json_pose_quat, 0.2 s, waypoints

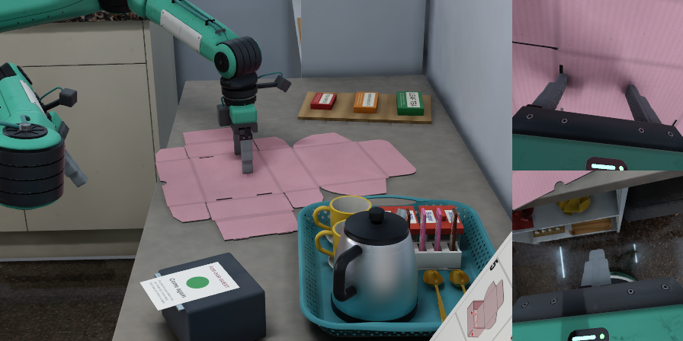R 419 -38 845, 49 7 -87, 3 -100 -7, 0. L 716 108 815, 1 0 -100, 18 -98 0, 88. Base. Camera 773 -1410 1460, -2 91 -41, 100 1 -3
{"right": {"position": [0.419, -0.038, 0.845], "rotation": [0.037, -0.966, -0.008, -0.256], "gripper": 0.000}, "left": {"position": [0.716, 0.108, 0.815], "rotation": [0.001, -0.996, -0.092, -0.007], "gripper": 0.088}, "base": [0.000, 0.000, 0.000]}

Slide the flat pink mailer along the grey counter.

{"left": {"position": [0.716, 0.108, 0.811], "rotation": [0.002, -0.996, -0.091, -0.007]}}
